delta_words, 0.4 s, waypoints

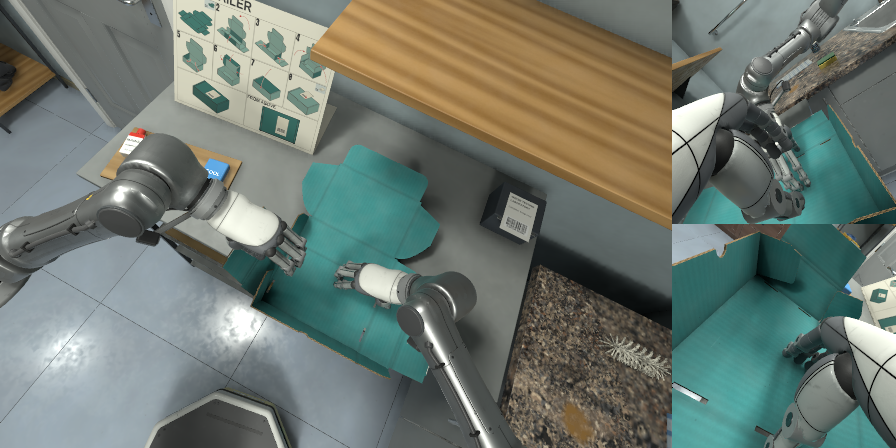R 148 722 142, -1 100 2, -88 -2 48, 104, tips 9 -10 133, 25 113 135, 6 115 135, -11 113 132. L -45 554 165, 28 95 -11, -89 30 34, 48, tips 14 -20 134, 25 -83 135, 6 -83 135, -11 -84 131. Base. Camera 738, 11 91 40, 99 -12 0

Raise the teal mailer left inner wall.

R right 2 down 12 near 2 tipnear 2 tipright 2t500500500i500500500m499497502r500499500 L right 25 down 14 away 15 tipaway 4 ccw 4 tipleft 13 open 1t500501500i500500500m500500500r500500500 B500500500
